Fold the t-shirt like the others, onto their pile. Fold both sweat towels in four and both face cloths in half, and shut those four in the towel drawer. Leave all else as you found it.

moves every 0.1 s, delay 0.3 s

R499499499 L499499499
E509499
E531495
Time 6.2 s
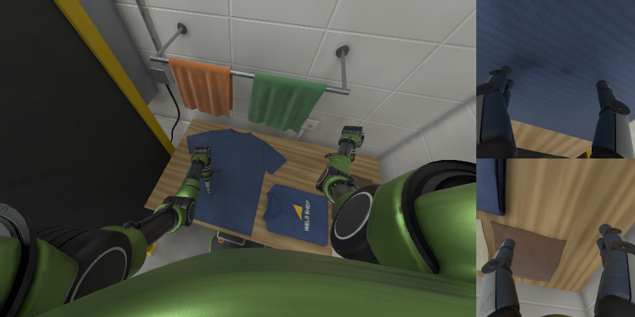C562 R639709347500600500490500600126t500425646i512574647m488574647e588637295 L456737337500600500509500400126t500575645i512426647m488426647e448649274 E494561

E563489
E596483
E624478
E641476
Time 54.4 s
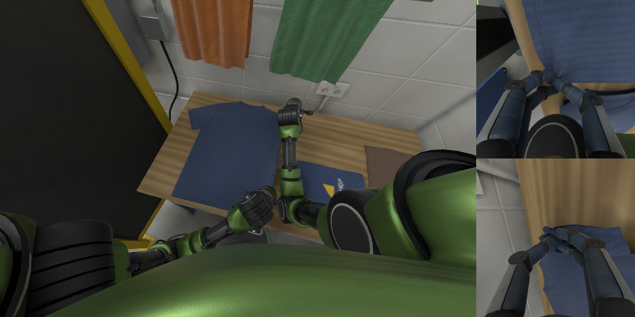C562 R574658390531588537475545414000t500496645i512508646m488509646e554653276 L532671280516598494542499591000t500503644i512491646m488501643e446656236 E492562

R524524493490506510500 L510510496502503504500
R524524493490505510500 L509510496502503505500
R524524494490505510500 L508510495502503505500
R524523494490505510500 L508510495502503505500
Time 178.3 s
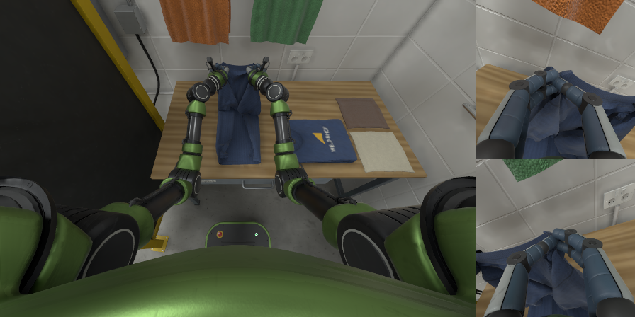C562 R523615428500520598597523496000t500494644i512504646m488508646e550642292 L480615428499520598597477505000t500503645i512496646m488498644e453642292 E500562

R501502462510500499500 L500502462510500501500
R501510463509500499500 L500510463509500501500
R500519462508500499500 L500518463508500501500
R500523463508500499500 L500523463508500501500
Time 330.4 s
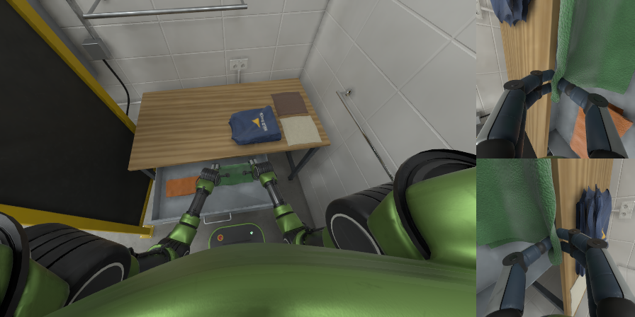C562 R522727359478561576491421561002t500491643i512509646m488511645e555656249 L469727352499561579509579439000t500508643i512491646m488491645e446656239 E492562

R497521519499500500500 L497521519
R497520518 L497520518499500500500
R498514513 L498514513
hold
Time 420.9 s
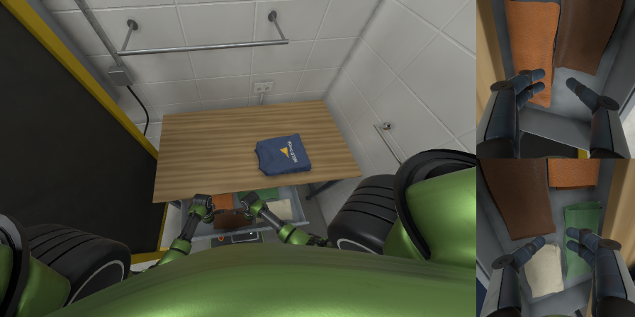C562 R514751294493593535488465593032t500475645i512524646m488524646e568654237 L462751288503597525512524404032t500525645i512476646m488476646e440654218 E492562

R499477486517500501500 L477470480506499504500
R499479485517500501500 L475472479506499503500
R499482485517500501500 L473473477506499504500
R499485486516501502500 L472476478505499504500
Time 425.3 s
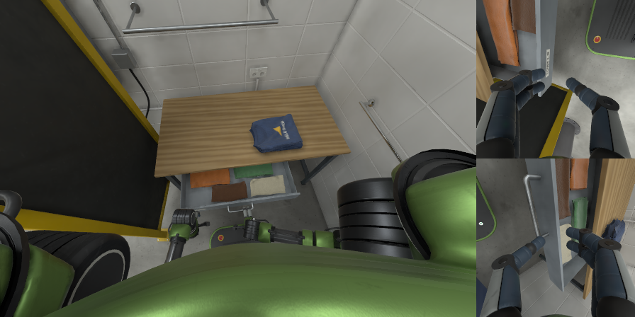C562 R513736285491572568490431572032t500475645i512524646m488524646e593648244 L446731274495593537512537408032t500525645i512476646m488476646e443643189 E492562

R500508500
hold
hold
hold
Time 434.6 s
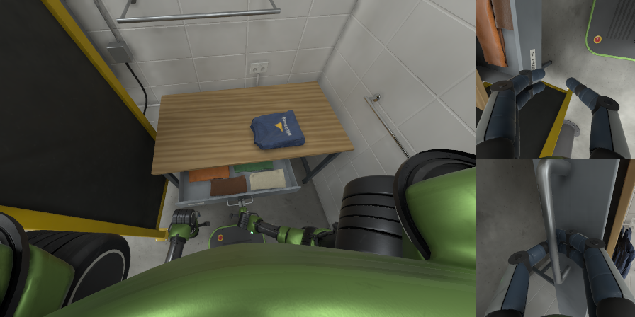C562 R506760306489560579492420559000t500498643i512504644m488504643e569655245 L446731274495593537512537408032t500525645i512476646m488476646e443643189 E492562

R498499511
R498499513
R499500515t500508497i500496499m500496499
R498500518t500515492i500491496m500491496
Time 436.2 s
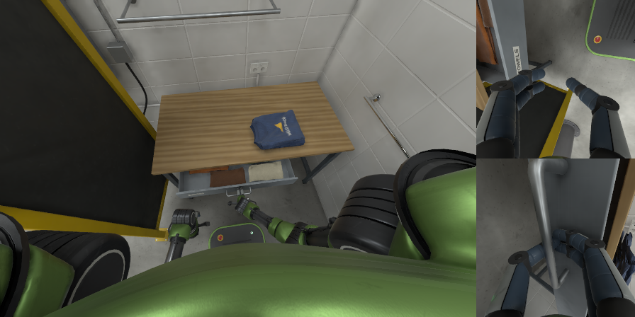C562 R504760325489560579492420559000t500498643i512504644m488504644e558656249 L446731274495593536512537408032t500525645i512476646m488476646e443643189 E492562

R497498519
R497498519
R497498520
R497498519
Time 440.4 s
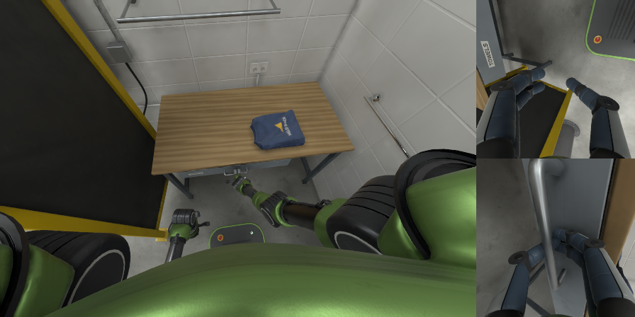C562 R499760361488550586493413550000t500499643i512504644m488504644e537651276 L446731274495593536512537408032t500525645i512476646m488476646e443643189 E492562

R499498506
R499499506
R499499506
R498499507
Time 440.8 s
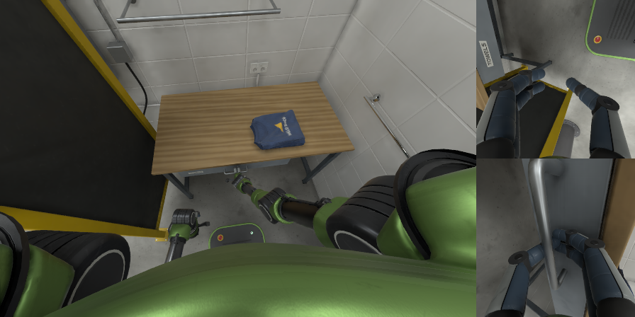C562 R499760363488550586493413550000t500499643i512504644m488504644e536650279 L446731274495593536512537408032t500525645i512476646m488476646e443643189 E492562

R500500499
R500499499
hold
hold
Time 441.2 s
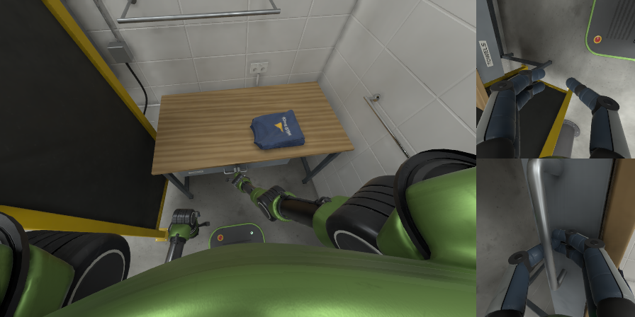C562 R499760364488550586493413550000t500499643i512503643m488503643e535650281 L446731274495593537512537408032t500525645i512476646m488476646e443643190 E492562

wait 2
R500499498i500494497m500494497
R500499497t500505496i500500499m500500499
R500499495t500488501i500512502m500512502
R500499494t500477503i500520503m500520503
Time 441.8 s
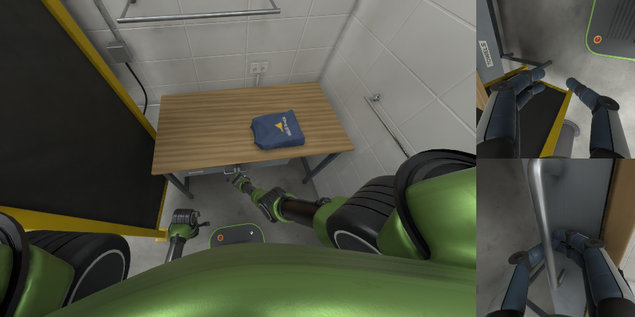C562 R499760363488550586493414550000t500499643i512503644m488504643e535650279 L446731274495593536512537408032t500525645i512476646m488476646e443643189 E492562

R501499493t500475503i500520503m500520503
R501499495t500483502i500519503m500518503
R501498496t500493500i500516502m500515502
R500499497i500514502m500513502
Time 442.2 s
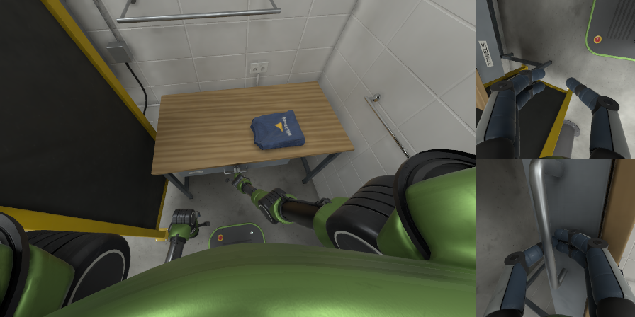C562 R499760362488550586493414550011t500485644i512513645m488513644e537651276 L446731274495593536512537408032t500525645i512476646m488476646e443643189 E492562

R500499497i500512502m500512502
R500499498m500510502
R501498498
R501497498
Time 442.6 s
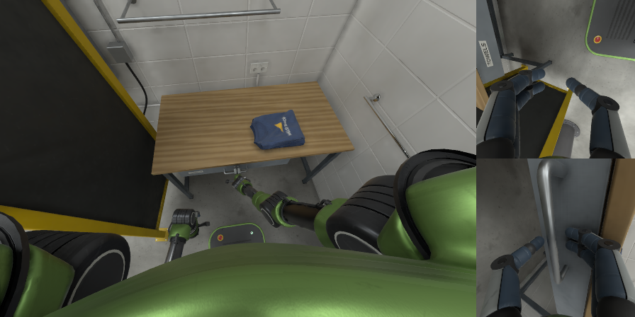C562 R499760360488550586493414550034t500474645i512525646m488525646e538652275 L446731274495593536512537408032t500525645i512476646m488476646e443643189 E492562

R501497498i500505501m500505501
R501498497i500504501m500504501
Ri500502501m500502501
Ri500501501m500501501
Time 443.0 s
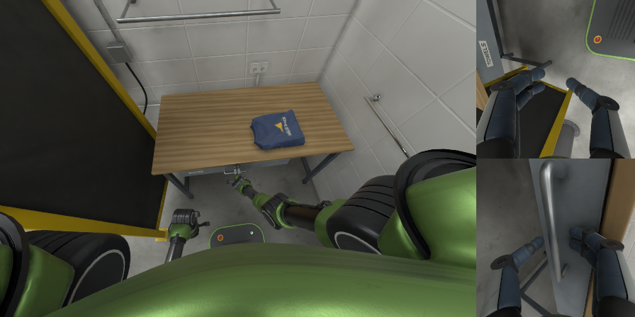C562 R499759359488550586493414550038t500474645i512529647m488529647e539652273 L446731274495593536512537408032t500525645i512476646m488476646e443643189 E492562

Ri500499500m500499500
Ri500497500m500498500
Ri500496499m500496499
Ri500495499m500495499
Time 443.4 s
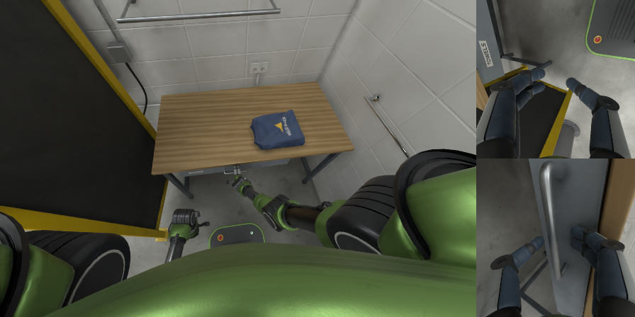C562 R499759359488550586493414550039t500474645i512530648m488530648e539653272 L446731274495593536512537408032t500525645i512476646m488476646e443643189 E492562

hold
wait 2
R501499499
hold
hold
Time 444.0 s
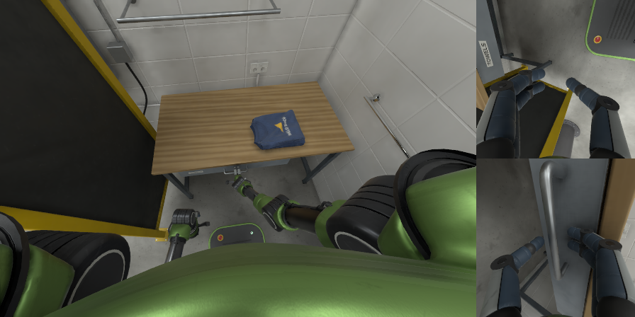C562 R499759359488550586493414550035t500474645i512526647m488526647e539653272 L446731274495593536512537408032t500525645i512476646m488476646e443643189 E492562

hold
R502493488t500495500i500504500m500504500 Lt500505500i500496500m500496500
R503486476t500487500i500513500m500513500 Lt500513500i500487500m500487500
R505480466t500479500i500521500m500521500 Lt500521500i500479500m500479500
R506477462t500474500i500526500m500526500 Lt500525500i500474500m500474500
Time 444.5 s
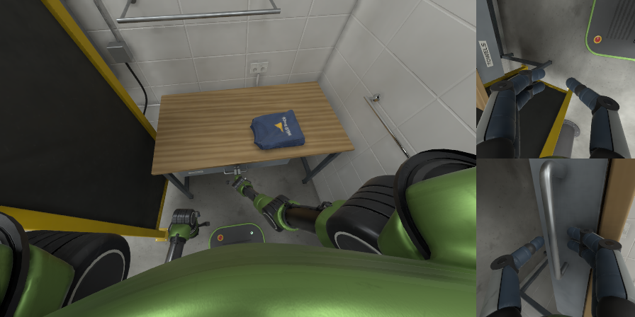C562 R499759359488550586493414550035t500474645i512525647m488526647e540653272 L446731274495593536512537408032t500525645i512476646m488476646e443643189 E492562

R508477462498500500500t500473500i500528500m500528500 Lt500527500i500472500m500472500
R510479463495500500500t500472500i500526500m500526500 Lt500527500i500476500m500476500
R513481465492500499500t500480500i500521499m500521499 Lt500523500i500477500m500477500
R516482465491500499500t500487500i500513499m500513499 Li500485499m500485499
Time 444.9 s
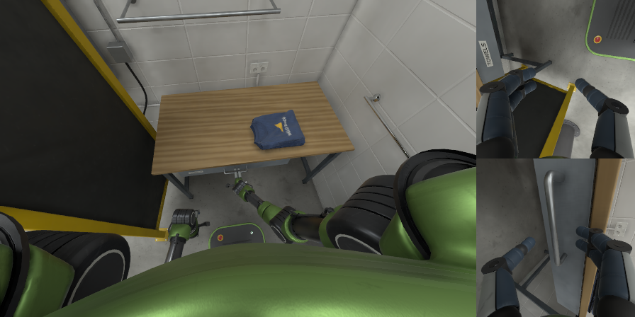C562 R501753349489551585493414550080t500450646i512548647m488548647e550656257 L446731274495593536512537408077t500548646i512453647m488454647e443643189 E492562

R521483466490500499500
R524484466490500499500t500498500
R527484467490500499500i500501500 Li500499500m500499500
R529485468490500499500
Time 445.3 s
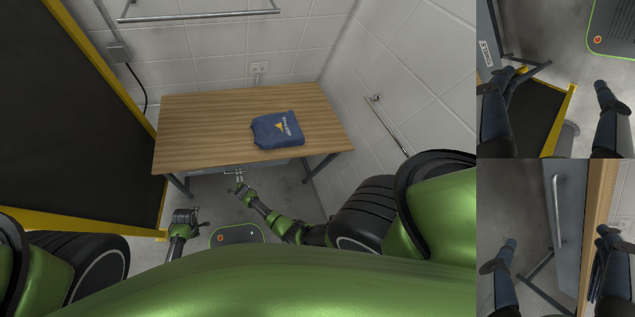C562 R505747338489558581492418557126t500426646i512573647m488573647e559656246 L446731274495593536512537408126t500574646i512427647m488427647e443643189 E492562

R530485468489500498500
R530486468489500498500
R528486467489500498500
R527487467489501499500
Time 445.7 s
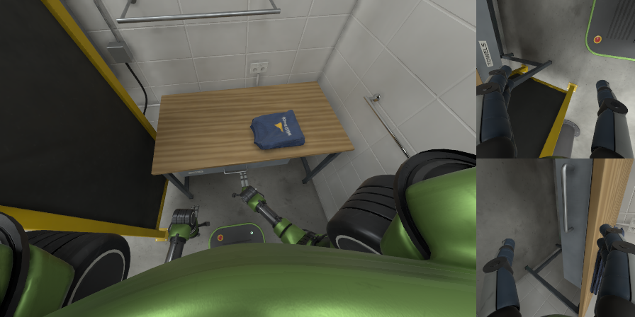C562 R513743327490567574492425566126t500425646i512574646m488574646e566654236 L446731274495593537512537408126t500575646i512426646m488426646e443643189 E492562

R526488467489501499500
R526488468489500498500
R526488467489500498500
R526488468489500498500
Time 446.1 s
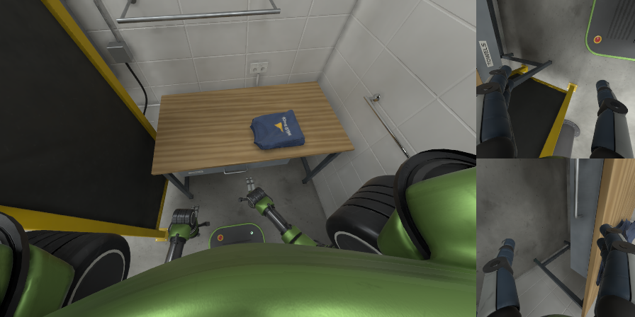C562 R521739318491574566490433574126t500425646i512574646m488574646e570652229 L446731274495593537512537408126t500575646i512426647m488426647e443643189 E492562

R527489468489500498500
R527489468489500498500
R527490467489500498500
R527490467489500499500
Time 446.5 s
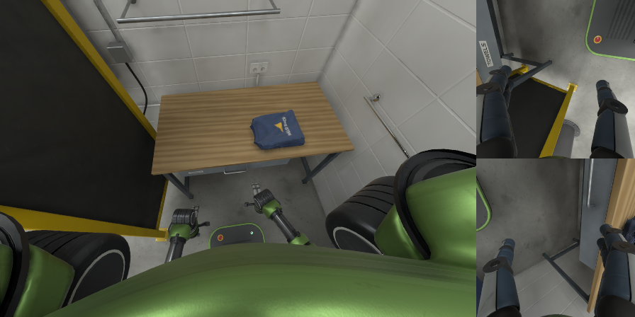C562 R530735306492583556489444582126t500425646i512574646m488574646e572648219 L446731274495593537512537408126t500575646i512426647m488426647e443643189 E492562

R527491467489500499500
R526492469489501498500
R519494478492501499500
R511496487495500499500
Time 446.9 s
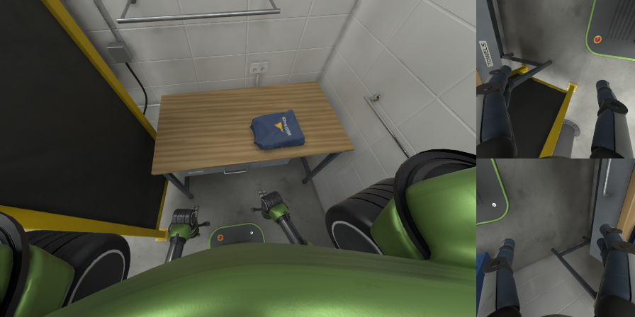C562 R539732296494589545488454588126t500425646i512574646m488574646e570645210 L446731274495593537512537408126t500575646i512426647m488426647e443643189 E492562

hold
hold
hold
hold
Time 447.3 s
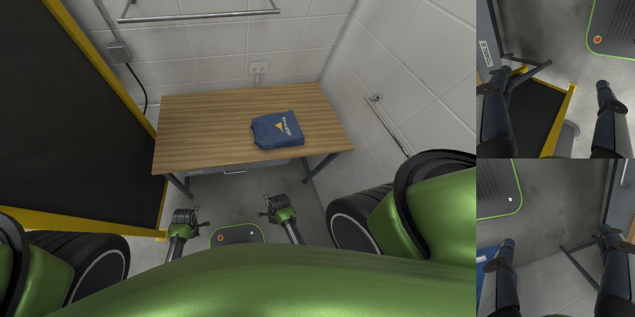C562 R544730289494592538488462592126t500425646i512574646m488574646e567643206 L446731274495593537512537408126t500575646i512426647m488426647e443643189 E492562

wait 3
R500501501
hold
hold
R500500501
hold
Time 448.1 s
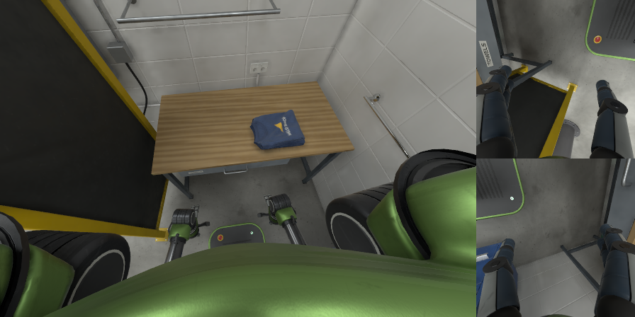C562 R545730289495593537488462592126t500425646i512574646m488574646e567643206 L446731274495593537512537408126t500575646i512426647m488426647e443643189 E492562

hold
hold
hold
hold
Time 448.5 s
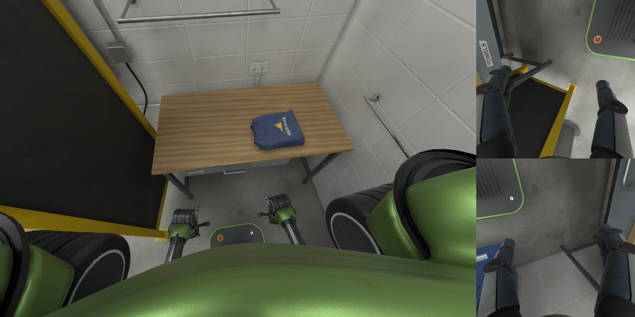C562 R545730289495593537488462592126t500425646i512574646m488574646e566644206 L446731274495593537512537408126t500575646i512426647m488426647e443643189 E492562

hold
hold
hold
hold
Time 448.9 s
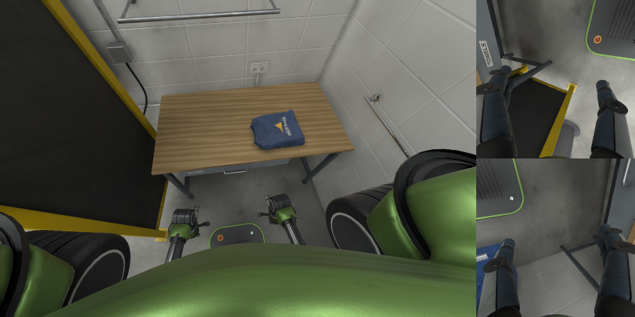C562 R545730289495593537488462592126t500425646i512574646m488574646e566644206 L446731274495593537512537408126t500575646i512426647m488426647e443643189 E492562

done
